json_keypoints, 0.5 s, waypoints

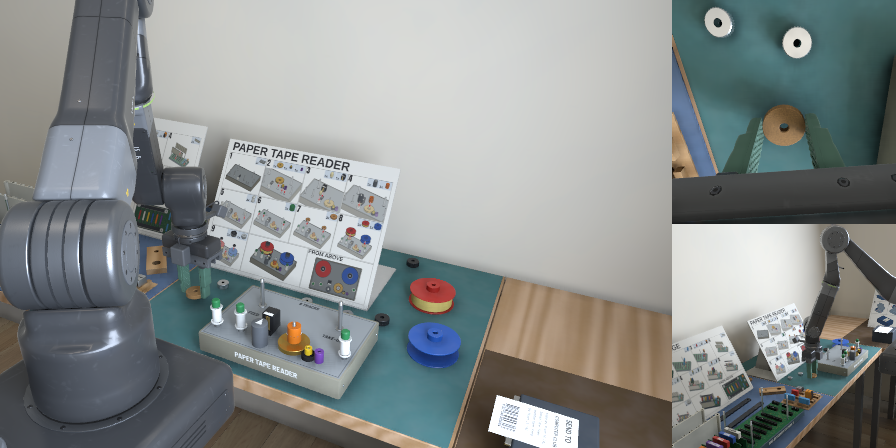R 451 170 776, 0 0 -100, 0 -100 0, 39. Base. Camera -298 -470 1389, 82 36 -43, 42 -91 4
{"arm": {"points": [451.5, 170.4, 895.9, 451.3, 199.7, 775.9, 451.4, 140.9, 775.9]}, "base": [0.0, 0.0, 0.000]}

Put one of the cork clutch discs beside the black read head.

{"arm": {"points": [451.4, 123.4, 992.7, 451.0, 147.5, 872.7, 451.1, 98.7, 872.8]}, "base": [0.0, 0.2, 0.000]}
